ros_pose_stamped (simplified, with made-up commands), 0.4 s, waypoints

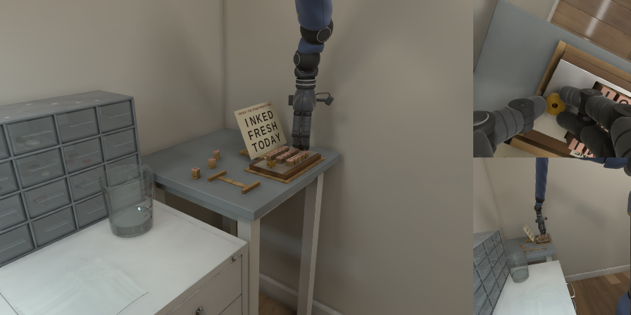R -138 -995 48, -1 0 -100, 63 77 -1, 12, tips 0 -18 176, 15 17 178, -15 16 178. Base. Camera 445 -89 409, -34 -87 -36, -93 37 -1
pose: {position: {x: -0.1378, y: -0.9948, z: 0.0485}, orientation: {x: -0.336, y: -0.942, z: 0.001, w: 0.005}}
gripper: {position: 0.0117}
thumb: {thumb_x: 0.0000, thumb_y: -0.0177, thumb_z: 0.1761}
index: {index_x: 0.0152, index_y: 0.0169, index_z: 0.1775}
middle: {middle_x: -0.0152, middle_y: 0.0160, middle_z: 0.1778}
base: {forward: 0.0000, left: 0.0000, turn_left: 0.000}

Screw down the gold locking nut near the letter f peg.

pose: {position: {x: -0.1393, y: -0.9918, z: 0.0489}, orientation: {x: -0.707, y: -0.707, z: 0.002, w: 0.003}}
gripper: {position: 0.0000}
thumb: {thumb_x: 0.0000, thumb_y: -0.0084, thumb_z: 0.1723}
index: {index_x: 0.0152, index_y: 0.0106, index_z: 0.1752}
middle: {middle_x: -0.0152, middle_y: 0.0101, middle_z: 0.1756}
